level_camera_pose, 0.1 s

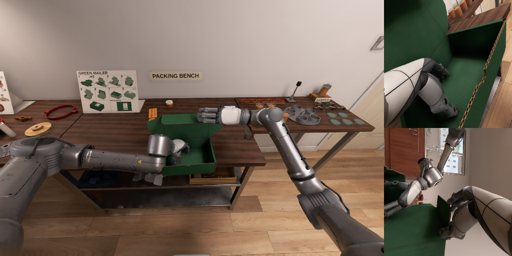R 56 365 489, -76 32 57, -65 -49 -58, 56, tips 13 14 134, 26 87 136, 7 86 135, -11 87 131. L -57 589 437, 0 100 2, -48 2 -88, 85, tips 10 -1 134, 25 -101 136, 7 -102 136, -11 -103 131. Base. Camera 1387, 0 66 75, 100 0 0
R514591372424532557435451442056t500500500i500500500m500500500r500500500 L486647359500600502452502412085t500500500i500500500m500500500r500500500 B500500500

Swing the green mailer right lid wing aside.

R514589374423544546437436456056t500501500i499500500 L485650359501600501452501412089t500503500m501500501r499496499
